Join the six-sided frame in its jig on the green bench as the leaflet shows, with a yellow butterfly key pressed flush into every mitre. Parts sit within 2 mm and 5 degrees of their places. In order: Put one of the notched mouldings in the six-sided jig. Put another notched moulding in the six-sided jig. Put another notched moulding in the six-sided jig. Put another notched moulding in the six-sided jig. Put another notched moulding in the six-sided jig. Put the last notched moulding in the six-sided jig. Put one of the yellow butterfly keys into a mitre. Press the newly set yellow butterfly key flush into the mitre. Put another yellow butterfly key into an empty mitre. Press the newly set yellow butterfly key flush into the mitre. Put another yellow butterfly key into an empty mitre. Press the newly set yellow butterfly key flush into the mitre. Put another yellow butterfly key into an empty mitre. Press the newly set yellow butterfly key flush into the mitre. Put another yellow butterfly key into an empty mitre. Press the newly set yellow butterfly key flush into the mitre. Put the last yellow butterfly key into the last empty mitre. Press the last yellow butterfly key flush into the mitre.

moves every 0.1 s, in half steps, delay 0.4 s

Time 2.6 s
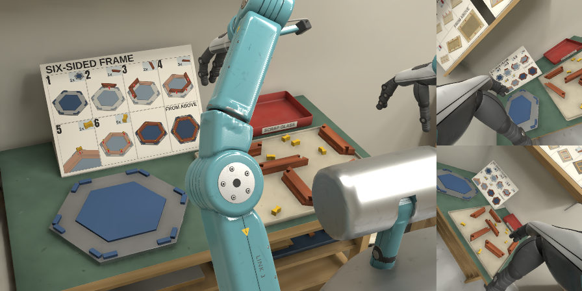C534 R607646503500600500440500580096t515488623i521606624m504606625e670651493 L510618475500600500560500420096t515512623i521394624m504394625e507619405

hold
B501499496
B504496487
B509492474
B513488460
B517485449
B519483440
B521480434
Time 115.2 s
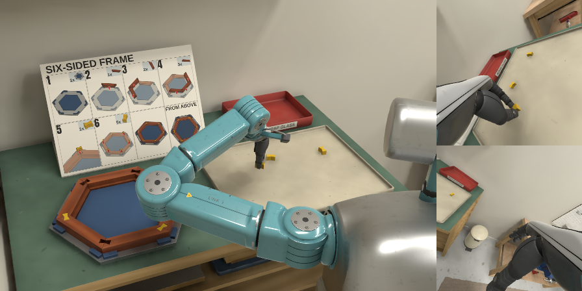C534 R690646509500600500497500600096t515488623i521606624m504606625e735651465 L533704539502600496481497402000t515461624i516444625m506455562e477676469

L391500503498468500500
L390500499498468500500
L391500495498468500500
L389500493500468500500
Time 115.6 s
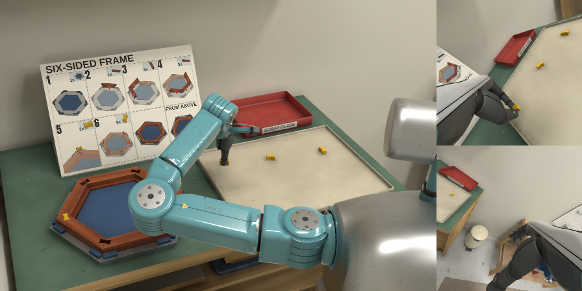C534 R690646509500600500497500600096t515488623i521606624m504606625e735651465 L509704541504600495504495400000t515461624i516444625m506455562e474678460

L390500489500468500500
L389500484498468500500
L390500480498468500500
L390500478498468500500
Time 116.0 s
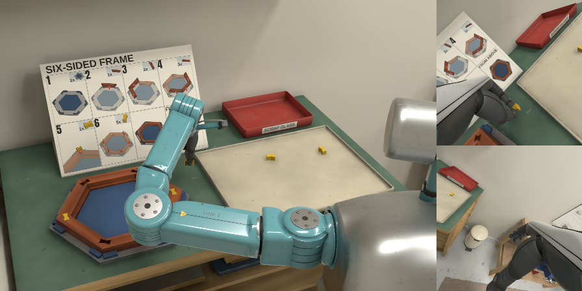C534 R690646509500600500497500600096t515488623i521606624m504606625e735651465 L486704540506600494527493404000t515461624i516444625m506455562e473678454

L389500474498468500500
L388500470500468500500
L391502466500468500500
L397502466500470500500
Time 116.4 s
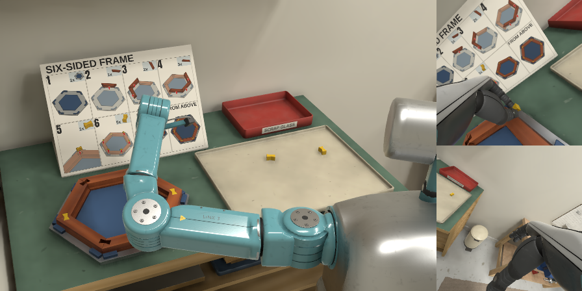C534 R690646509500600500497500600096t515488623i521606624m504606625e735651465 L460704536509599495551491415000t515461624i516444625m506455562e473679449

L409506468498474500500
L424508473500478500500
L445510480500484500500
L466508487500490502500
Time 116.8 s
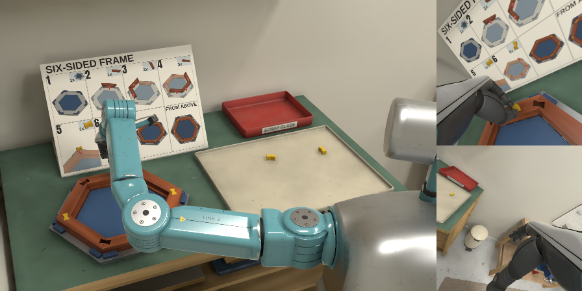C534 R690646509500600500497500600096t515488623i521606624m504606625e735651465 L437704529511599497569490428000t515461624i516444625m506455562e473678449

L481504492500494502500
L493502496
hold
hold
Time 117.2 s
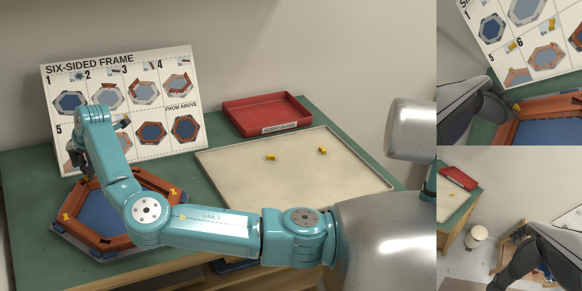C534 R690646509500600500497500600096t515488623i521606624m504606625e735651465 L425706525513599498577489437000t515461624i516444625m506455562e473678451

hold
Lt503489496
hold
hold
L500504500500494500500
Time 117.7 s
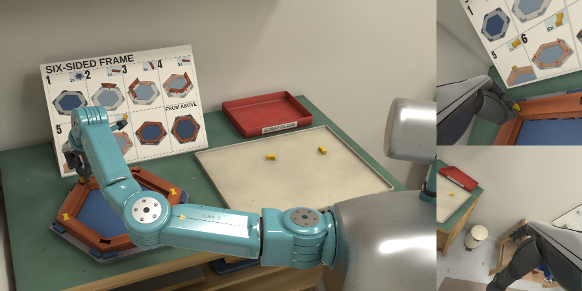C534 R690646509500600500497500600096t515488623i521606624m504606625e735651465 L423707524512599498578489439000t515461624i516444625m506455562e473679451

L500508500500490500500
L498508500
L498506500
L496504499
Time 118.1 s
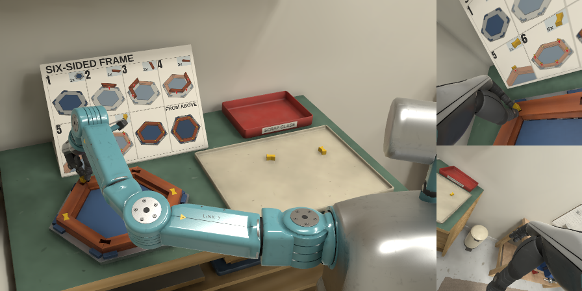C534 R690646509500600500497500600096t515488623i521606624m504606625e735651465 L423707524512599498578489439000t516461624i516444625m506455562e473679451

L496502499502498500500
L498502500503498507500
L502502498503500515500
L506502499503500517500t501489497i502512496
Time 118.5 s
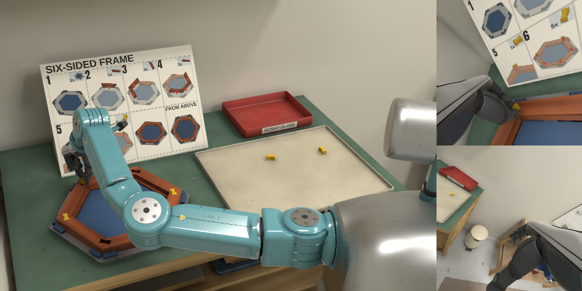C534 R690646509500600500497500600096t515488623i521606624m504606625e735651465 L423708524512599498581489442000t516461624i516444625m506455562e473679451

L504504499503500513500
hold
hold
L500502500
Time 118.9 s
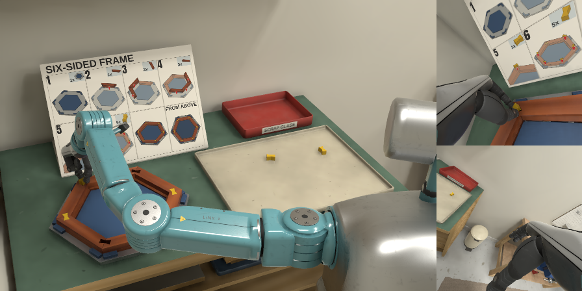C534 R690646509500600500497500600096t515488623i521606624m504606625e735651465 L423708524507600500582494442000t516461624i516444625m506455562e473679448

hold
hold
Lt501494498i501506498
Lt500501500i500501500
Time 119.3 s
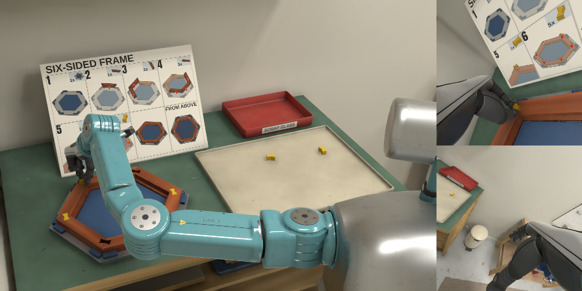C534 R690646509500600500497500600096t515488623i521606624m504606625e735651465 L423709524501600502582500442000t516462625i516444626m506455562e472679445

Li500499500
Lt500501500i500498500
Lt500501500i499497500
Lt500502500i499496500
Lt500506500i499493500m500501504
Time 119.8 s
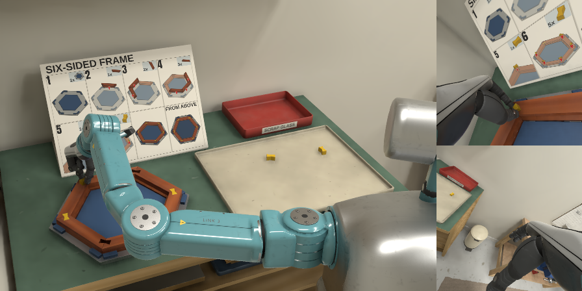C534 R690646509500600500497500600096t515488623i521606624m504606625e735651465 L423709524501600502582500442000t516464625i516443626m506455562e472679445

Li499492500
L500502500t500503499i499493500m500501508
Li499495500m500500505
Lm500500504
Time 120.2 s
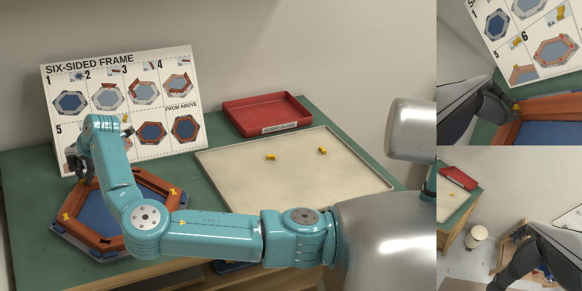C534 R690646509500600500497500600096t515488623i521606624m504606625e735651465 L423709524501600501582500442002t516465625i516442625m506455562e472679445

Lm500500502
Li500498501m500500502
Li500499501m500500502
Lm500500502
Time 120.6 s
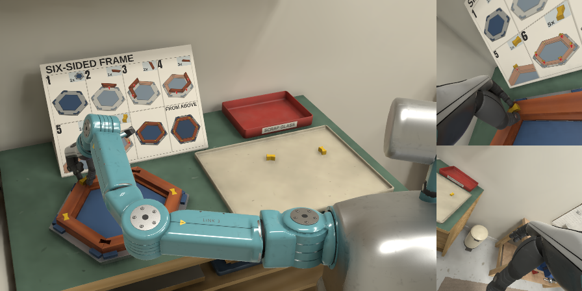C534 R690646509500600500497500600096t515488623i521606624m504606625e735651465 L423709524501600501582500442008t516469624i515435625m507456570e472679445

L500500502500500502500m500500502
L502494500504500509500t500496499i501504499m500500501
L502484500509498516500t500501501i500501500m500500501
L502478498512498519500
L504480499513498517500
L502488498508500510500
hold
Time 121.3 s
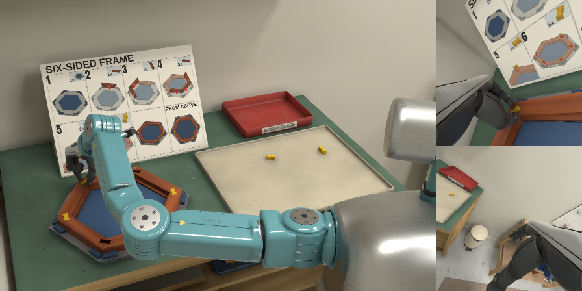C534 R690646509500600500497500600096t515488623i521606624m504606625e735651465 L423708524497600503582505443006t516468623i516436625m507456573e472679442

hold
hold
hold
L500478500
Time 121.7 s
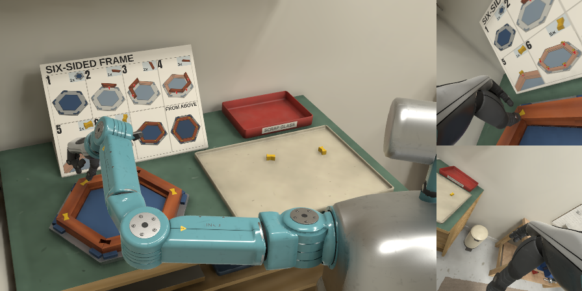C534 R690646509500600500497500600096t515488623i521606624m504606625e735651465 L423704524487599510581517444009t515470625i515436625m507457574e473678438

L500452500
L500424500
L500410500
L500418500
L502440500
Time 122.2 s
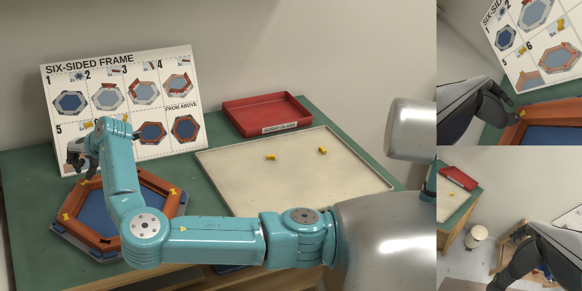C534 R690646509500600500497500600096t515488623i521606624m504606625e735651465 L423703524487599510581517444009t515470625i515436625m507456574e473678438

L500468500500498502500
L500488500
hold
hold
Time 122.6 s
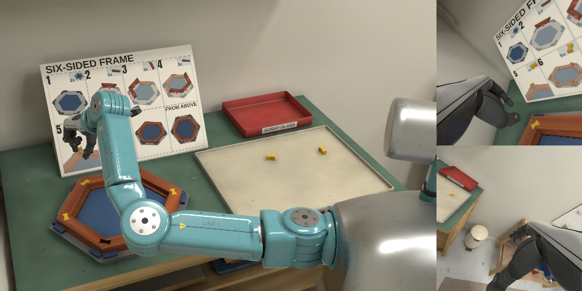C534 R690646509500600500497500600096t515488623i521606624m504606625e735651465 L423686524487599510581517444009t515470625i515436625m507456574e472677445

hold
L502522498497500495500
L505544495492500490500
L508564493490500488500
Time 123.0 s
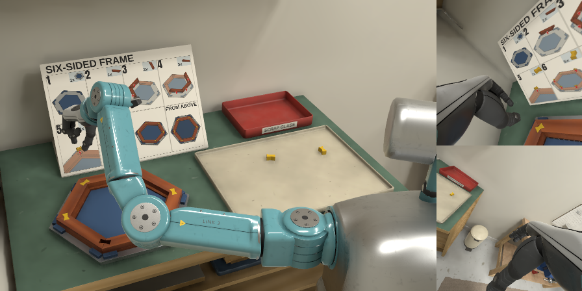C534 R690646509500600500497500600096t515488623i521606624m504606625e735651465 L423682524486599510581517445009t515470625i515436625m507456574e473677448

L510574494491500486500
L510574494491500486500
L509568496492500488500
L505554497495500493500
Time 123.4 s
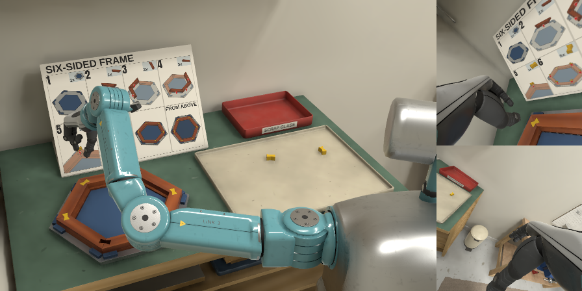C534 R690646509500600500497500600096t515488623i521606624m504606625e735651465 L424688523490599506582511444009t515470625i515436625m507456574e473677447

L500540498
L500528500
L500520500
L500514500
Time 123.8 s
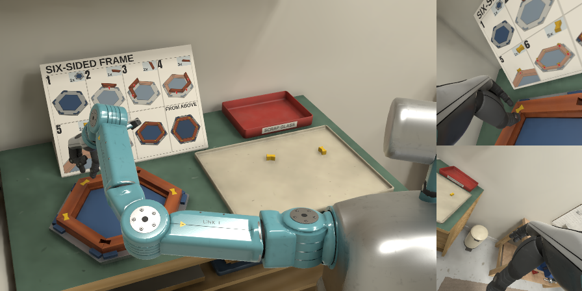C534 R690646509500600500497500600096t515488623i521606624m504606625e735651465 L427704522500600500583500444009t515470625i515436625m507456574e472678443

L500512500
hold
L500508500
hold
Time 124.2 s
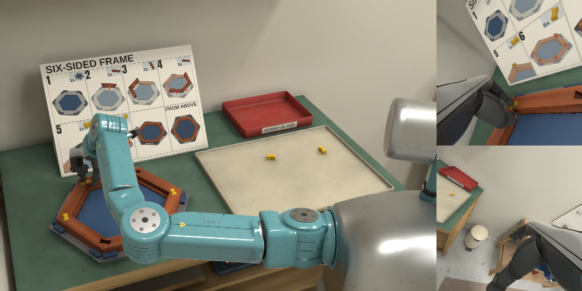C534 R690646509500600500497500600096t515488623i521606624m504606625e735651465 L427708521500600500583500444009t515470625i515436625m507456574e472678442

hold
L502500500t500503499i500498500
L506492501t500507500i500492500
L517480506498502500500i500491500
L534472511500506500500i500495500
L561478519500508500500
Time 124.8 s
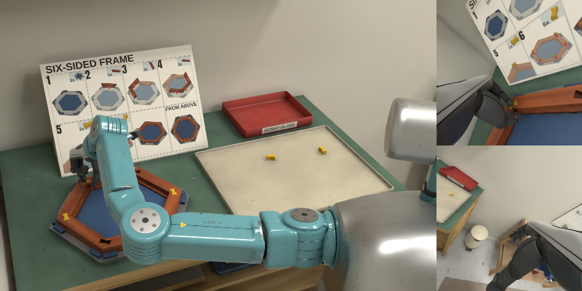C534 R690646509500600500497500600096t515488623i521606624m504606625e735651465 L427709521499600501583501444009t515470625i515436625m507456574e472678441

L582488526500510500500i500501500
L598494531500510500500
L603498534500512498500
L607500535498512498500
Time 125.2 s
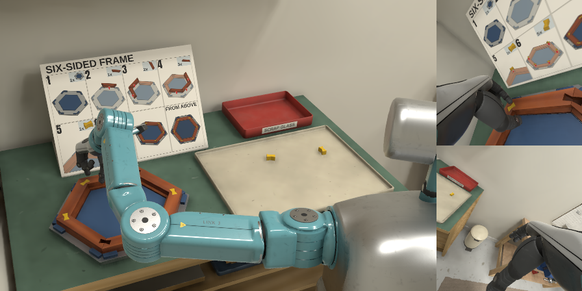C534 R690646509500600500497500600096t515488623i521606624m504606625e735651465 L432705523500600500581500442019t515476625i515428625m507456574e472678442

L607500535498512498500
L607500533500512500500
L607500533500514500500
L607500535500514498500e505502554
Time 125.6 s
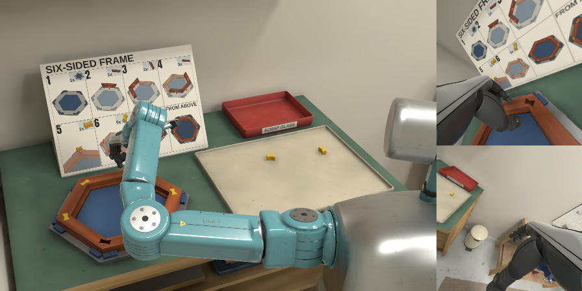C534 R690646509500600500497500600096t515488623i521606624m504606625e735651465 L452704530500600500576501435019t515477625i515429625m507456574e472678443

L607500535498512498500e509500561
L607500533500512500500
L607502535500512500500
L607500535500512498500
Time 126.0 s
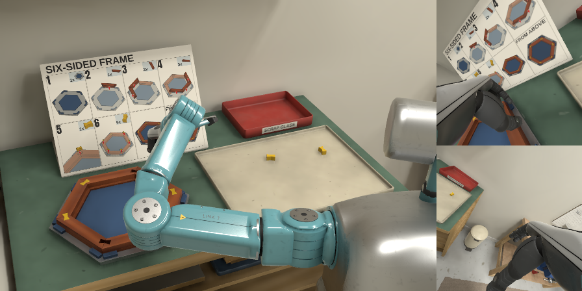C534 R690646509500600500497500600096t515488623i521606624m504606625e735651465 L475704537499600500570501428019t515477625i515429625m507456574e473679451

L607500533498514498500
L607500533498514500500
L607500535500512500500e544496581
L607500535500512500500e549492578
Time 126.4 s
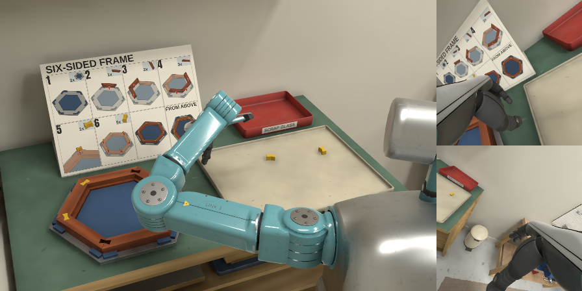C534 R690646509500600500497500600096t515488623i521606624m504606625e735651465 L498704545499600500564501423019t515477625i515429625m507456574e476680465

L607500533500512500500
L607500533500512500500
L607500535500514498500e560480564
L607500535500514498500e563474559
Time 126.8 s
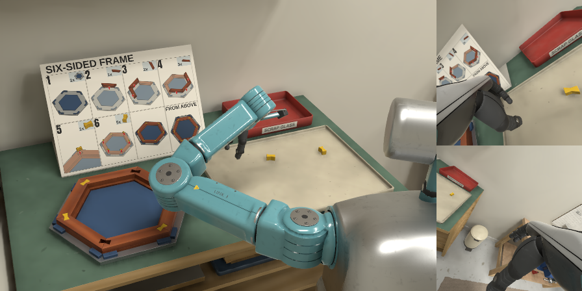C534 R690646509500600500497500600096t515488623i521606624m504606625e735651465 L521704552500600500556500417019t515477625i515429625m507456574e483680482

L607500533502512500500e573484559
L607504533502512500500e578494556
L605508533500512500500e578494547
L602514532500512498500
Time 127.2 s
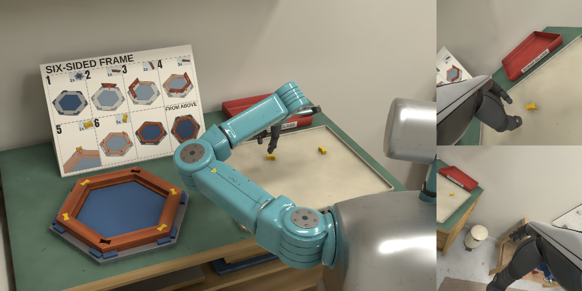C534 R690646509500600500497500600096t515488623i521606624m504606625e735651465 L543704560500600500548500412019t515477625i515429625m507456574e495678498

L598520531500512498500
L580524525500510500500
L563522520502508500500
L542518513502506498500
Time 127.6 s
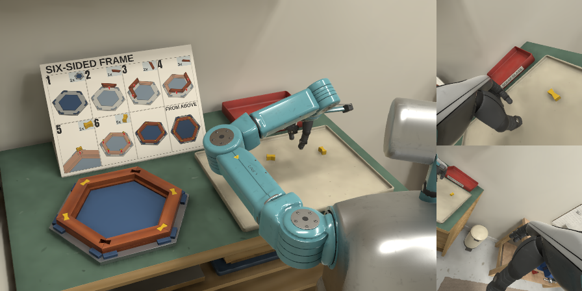C534 R690646509500600500497500600096t515488623i521606624m504606625e735651465 L569705568500600500539500408019t515477625i515429625m507456574e516675512

L527512508
L513506505
hold
hold
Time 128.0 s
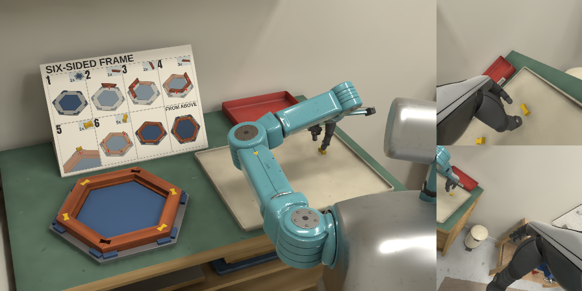C534 R690646509500600500497500600096t515488623i521606624m504606625e735651465 L582709572499600500534500406019t515477625i515429625m507456574e526677516

hold
hold
L498508500
L498516500500502500500
L498518500
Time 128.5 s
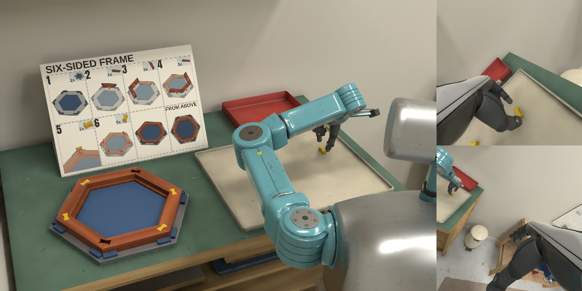C534 R690646509500600500497500600096t515488623i521606624m504606625e735651465 L584710573500600500533500406019t515477625i515429625m507456574e529678516

L500516500t500496500i500502500
L500514498t500494500i500505500
L500510498t500494500
L500506500t500494500i500505500
Lt500495500i500505500
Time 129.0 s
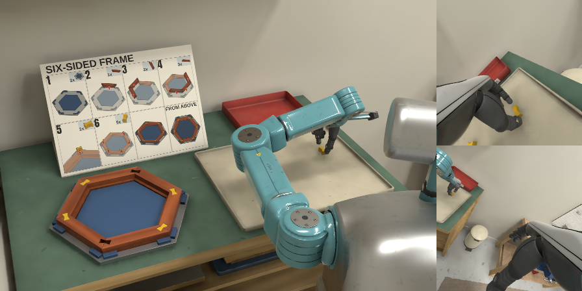C534 R690646509500600500497500600096t515488623i521606624m504606625e735651465 L584713573500600500533500405019t515477625i515429625m507456574e528679516

Lt500500499i500503500
Lt500496499i500504499
L500500500t500491497i501508497m500500497
Lt501487496i502511496
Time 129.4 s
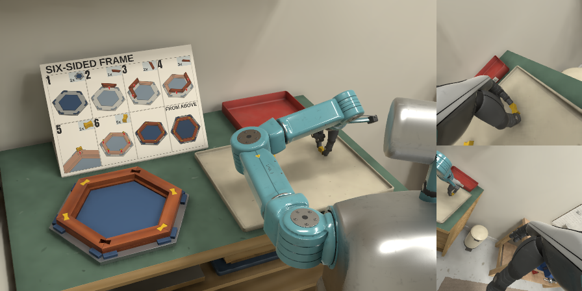C534 R690646509500600500497500600096t515488623i521606624m504606625e735651465 L584715572500600500532500405011t515471625i515433625m507456574e527681516

Lm500500497
L498494500m500500497
L496486499500498500500m500500497
L482474496500496500500t501489497m500500497
L463464490500492500500e475476493
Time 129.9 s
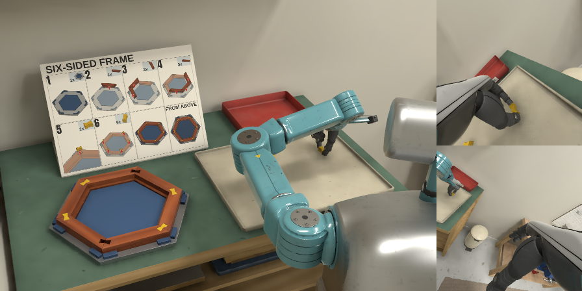C534 R690646509500600500497500600096t515488623i521606624m504606625e735651465 L584715573500600500532500405009t515469624i515435625m507456572e527681516

L438460483500484498500m500500497
L415462478500478498500
L398472472498476498500m500500497e428474466
L392486471498474498500e418464454
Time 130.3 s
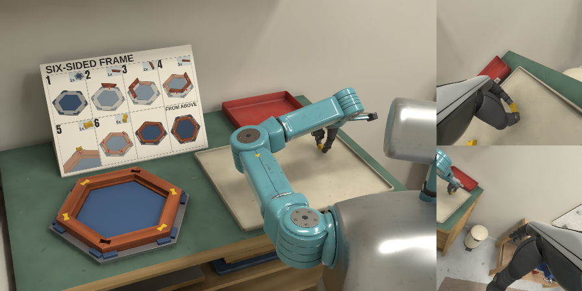C534 R690646509500600500497500600096t515488623i521606624m504606625e735651465 L583712572500600500534500406008t515469624i516435625m507456568e527679516

L390494470498474498500m500499498e419472448
L390500470498472498500e425490447
L388502470498472498500e430504446
L388500470500474498500e435508443
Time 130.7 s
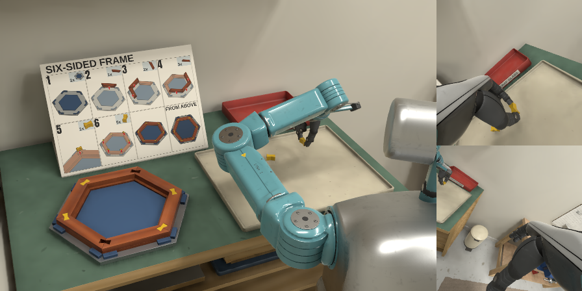C534 R690646509500600500497500600096t515488623i521606624m504606625e735651465 L566705568502600500546500411008t515469624i516435625m507456565e514675511

L390498470500474498500e439508440
L390498468500472498500e446508439
L390500468500472498500e448508436
L390502470500474498500
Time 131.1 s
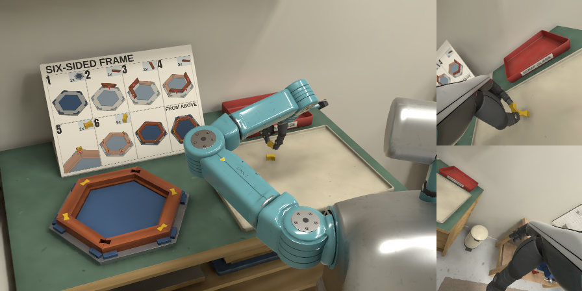C534 R690646509500600500497500600096t515488623i521606624m504606625e735651465 L543704561504600501563498422009t515469624i516435625m507455563e498672500

L390500470500474498500
L390500470500472498500
L390500470500472498500
L390500470502474498500
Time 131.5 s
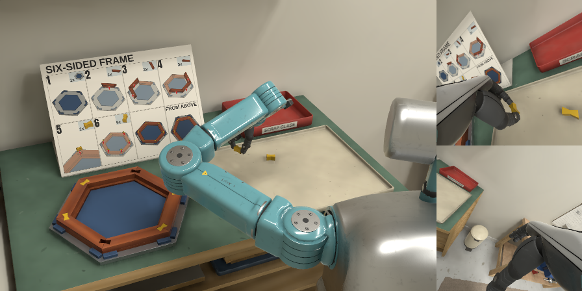C534 R690646509500600500497500600096t515488623i521606624m504606625e735651465 L519704554506600503577497436009t515469624i516435625m507455563e486674486

L388500468502474498500
L388500468500472498500
L392502471502474498500
L398504472502476500500
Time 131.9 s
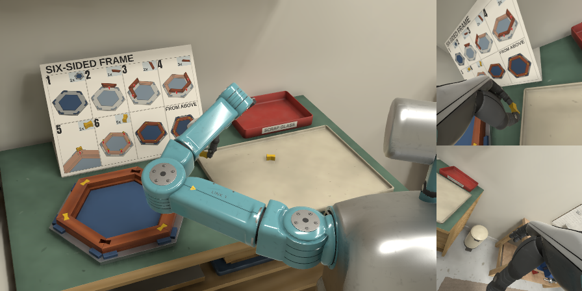C534 R690646509500600500497500600096t515488623i521606624m504606625e735651465 L493704547507600505589496455009t515469624i516435625m507455563e477676470

L409506474502478500500
L427508480502482500500
L446510484502486500500
L465508490500490500500
